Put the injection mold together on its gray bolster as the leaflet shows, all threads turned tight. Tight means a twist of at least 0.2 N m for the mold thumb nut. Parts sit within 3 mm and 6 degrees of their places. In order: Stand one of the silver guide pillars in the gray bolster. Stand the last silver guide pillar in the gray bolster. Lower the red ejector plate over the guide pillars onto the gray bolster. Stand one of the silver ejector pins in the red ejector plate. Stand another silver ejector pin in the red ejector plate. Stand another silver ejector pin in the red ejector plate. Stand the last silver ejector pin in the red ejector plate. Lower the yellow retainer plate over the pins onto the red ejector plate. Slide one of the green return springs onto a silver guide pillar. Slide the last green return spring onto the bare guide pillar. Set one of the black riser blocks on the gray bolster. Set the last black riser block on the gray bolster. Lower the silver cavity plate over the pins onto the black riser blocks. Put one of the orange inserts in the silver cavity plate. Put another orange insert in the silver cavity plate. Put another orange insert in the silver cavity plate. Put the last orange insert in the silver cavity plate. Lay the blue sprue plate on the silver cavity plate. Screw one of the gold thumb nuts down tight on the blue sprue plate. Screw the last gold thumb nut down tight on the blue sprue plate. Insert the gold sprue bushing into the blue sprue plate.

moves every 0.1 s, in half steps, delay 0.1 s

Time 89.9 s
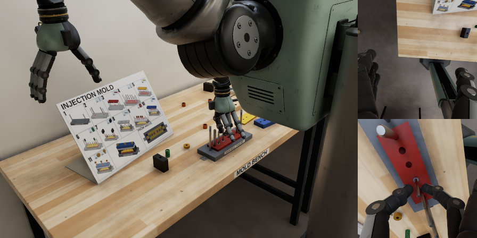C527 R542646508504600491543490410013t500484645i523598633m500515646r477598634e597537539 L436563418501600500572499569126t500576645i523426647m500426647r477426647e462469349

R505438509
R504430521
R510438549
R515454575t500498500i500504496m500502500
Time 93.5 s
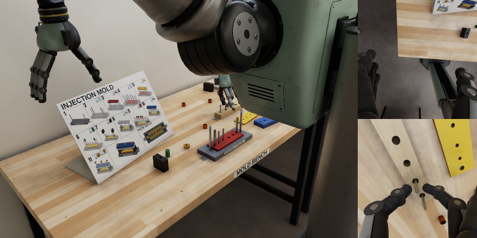C527 R556651583504600492544491411017t500481645i523601631m500516646r477596635e594540539 L436563418501600500572499569126t500576645i523426647m500426647r477426647e462468349

hold
hold
Rt500503500i500502498m500497500r500507494
Rt500505500m500496500
Rm500496500
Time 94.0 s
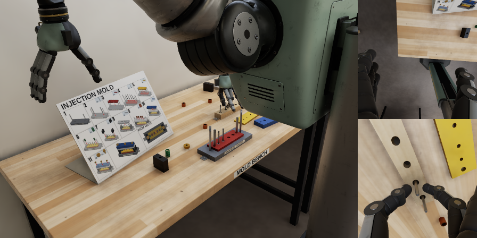C527 R556651583504600492544491411017t500482645i523601631m500516646r477597634e594541538 L437563418501600500572499569126t500576645i523426647m500426647r477426647e462468349

Rt500505500i500502498m500496500
Rt500505500m500496500
Rm500496500
Rt500505500m500496500
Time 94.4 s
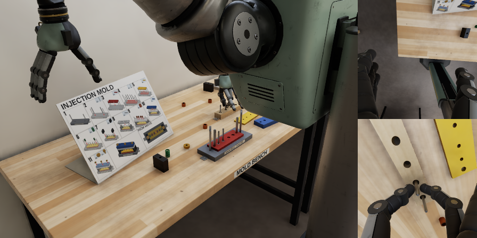C527 R556651583504600492544491411006t500487645i523600631m500511646r477601631e594541538 L437563418501600500572499569126t500576645i523426647m500426647r477426647e462468349

Rt500501500m500499500
Rt500503498i500501499m500495497r500501499
Rt500506497i500498501m500489495r500497502
Rt500507496i500495504m500488494r500494505
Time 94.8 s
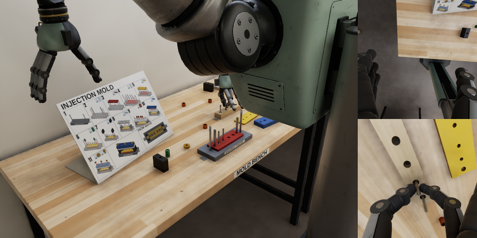C527 R556651583504600492544491411003t500489645i523600632m500510647r477601631e594541538 L437563418501600500572499569126t500576645i523426647m500426647r477426647e462468349

Rt500507497i500494505m500489495r500493506
Ri500495503r500495504
Ri500497502r500496503
Ri500498502
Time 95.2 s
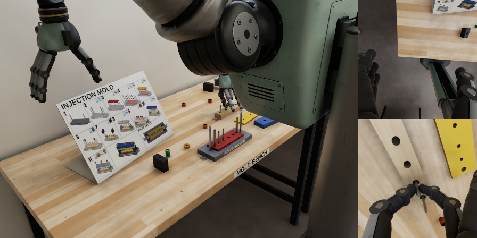C527 R556651583504600492544491411001t500490644i523592638m500509646r477593637e594541538 L437563418501600500572499569126t500576645i523426647m500426647r477426647e462468349

Ri500494503r500497502
Ri500496502
R501494496i500499500
R501484496
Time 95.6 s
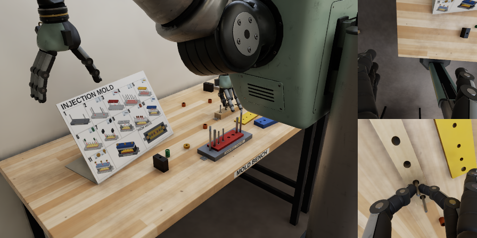C527 R556651583504600492544491411001t500490644i523584643m500509646r477589640e594541538 L437563418501600500572499569126t500576645i523426647m500426647r477426647e462468349

R501478498
R503476499
R503476499r500499501
R501476496
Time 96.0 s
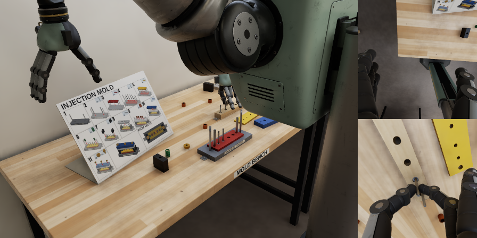C527 R556648583504600492544491410001t500490644i523583644m500509646r477589640e595538539 L437563418501600500572499569126t500576645i523426647m500426647r477426647e462468349

R500472496r500499500e499480502
R500460496
R492448482
R476438458
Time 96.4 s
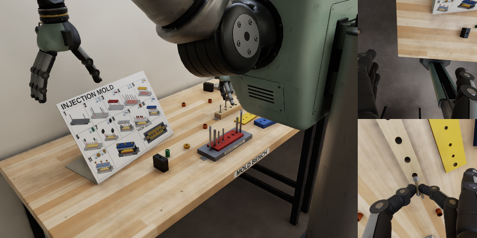C527 R556641583504600492544491410001t500490644i523583644m500509646r477585643e597534540 L436563418501600500572499569126t500576645i523426647m500426647r477426647e462469349

R463448436
R456468422
R459484410
R468490403
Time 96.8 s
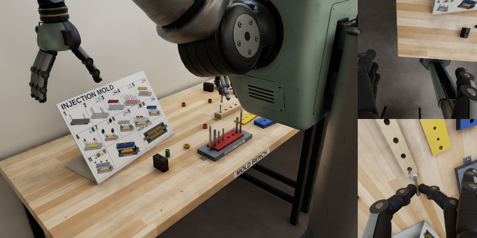C527 R548631570504600492544491410001t500490644i523583644m500509646r477583644e601528540 L437563418501600500572500569126t500576645i523426647m500426647r477426647e462469349

R484492401e511494500
R500492399e516496498
R511490399e522496500
R518492397498500499500
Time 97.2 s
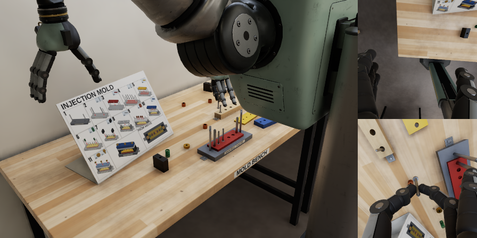C527 R543630549504600492544491410001t500490644i523583644m500509646r477583644e605526540 L436563418501600500572499569126t500576645i523426647m500426647r477426647e462469349

R522498399
R524506402
R521520409
R519544421
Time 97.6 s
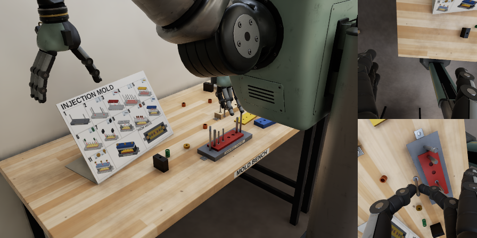C527 R547629527504600492544491410001t500490644i523583644m500509646r477583644e610527540 L437563418501600500572499569126t500576645i523426647m500426647r477426647e462469349

R514556443
R507554473
R504538491
R503516499
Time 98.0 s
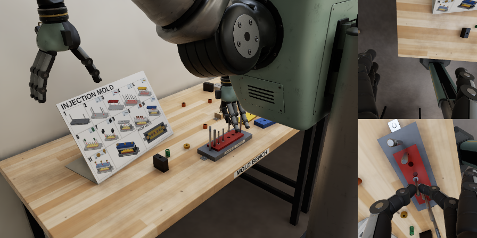C527 R549640515504600492543491410001t500490644i523583644m500509646r477583644e607534540 L436563418501600500572499569126t500576645i523426647m500426647r477426647e462469349

Re496496500
hold
hold
hold
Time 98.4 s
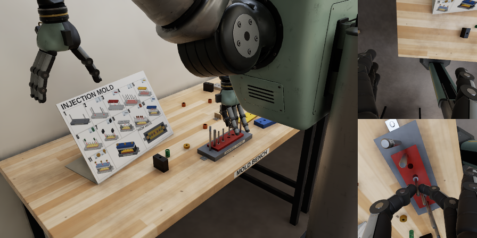C527 R549642515504600492543490410001t500490644i523583644m500509646r477583644e607535540 L436563418501600500572499569126t500576645i523426647m500426647r477426647e462468349

R501506498
R499514497
R499510497500498500500
hold
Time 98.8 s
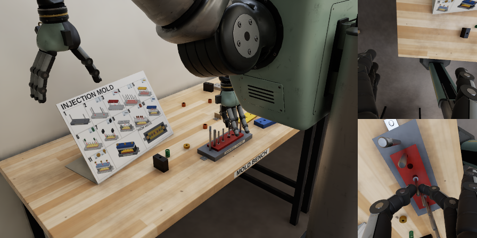C527 R549644514504600492544490410001t500490644i523583644m500509646r477583644e606536540 L436563418501600500572499569126t500576645i523426647m500426647r477426647e462469349

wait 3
R503500499
hold
hold
R503498499
